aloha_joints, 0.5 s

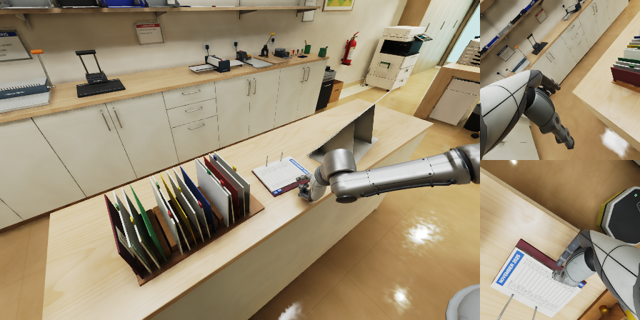R joints 66 83 -98 121 49 -39 -121, 622 -380 38, 85 22 -47, -45 -12 -88, 3, tips 16 37 134, 17 64 135, 7 47 80, -11 43 71. L joints 0 84 45 129 91 -99 35, 430 499 378, 0 0 -100, -100 -1 0, 104, tips 9 10 133, 25 -112 135, 6 -113 135, -11 -113 131. Torso joints 735. Base. Head -14 38. Camera 138 -20 587, 76 -19 -62, -24 -97 0
[-0.002, 1.471, 0.788, 2.247, 1.593, -1.729, 0.617, 1.00, 0.009, 0.010, 0.133, 0.025, -0.112, 0.135, 0.006, -0.113, 0.135, -0.011, -0.113, 0.131, 1.150, 1.454, -1.711, 2.116, 0.849, -0.684, -2.113, 0.02, 0.016, 0.037, 0.134, 0.017, 0.064, 0.135, 0.007, 0.047, 0.080, -0.011, 0.043, 0.071, 0.735, 0.000, 0.000, 0.000, -0.243, 0.662]

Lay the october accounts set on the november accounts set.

[-0.002, 1.471, 0.788, 2.247, 1.593, -1.729, 0.617, 1.00, 0.009, 0.010, 0.133, 0.025, -0.112, 0.135, 0.007, -0.113, 0.135, -0.011, -0.113, 0.131, 1.150, 1.457, -1.711, 2.115, 0.851, -0.681, -2.116, 0.02, 0.016, 0.036, 0.134, 0.017, 0.065, 0.135, 0.007, 0.047, 0.080, -0.011, 0.044, 0.070, 0.735, 0.000, 0.000, 0.000, -0.244, 0.662]
